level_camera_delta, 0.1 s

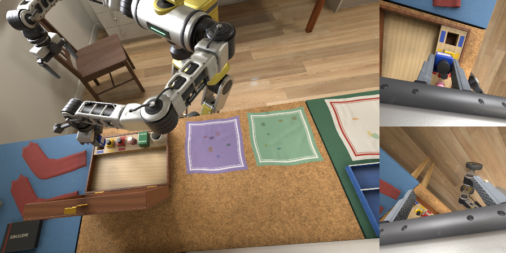R -623 522 630, 0 100 0, 40 0 92, 110. L -484 650 327, -26 97 -2, -9 0 100, 31. Base. Camera 793, -14 87 47, 99 16 0

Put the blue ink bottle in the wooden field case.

R500500500500500500500 L461512515499502501491 B500500500
